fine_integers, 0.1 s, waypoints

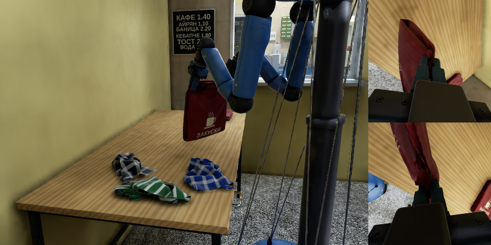R 427 -117 1167, 47 13 -87, 86 -26 43, 10. L 479 101 1168, 47 -13 -87, 85 -19 49, 9. Base. Camera -447 1238 1359, 63 -73 -25, -76 -65 -2
42658,-11680,116657,22378,17805,6945,1034,47893,10057,116847,21076,16853,4194,949,0,0,0

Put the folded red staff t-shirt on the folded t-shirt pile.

43277,-11427,116716,20465,19495,6523,674,44479,10954,116804,19430,18521,3677,692,79,-19,8
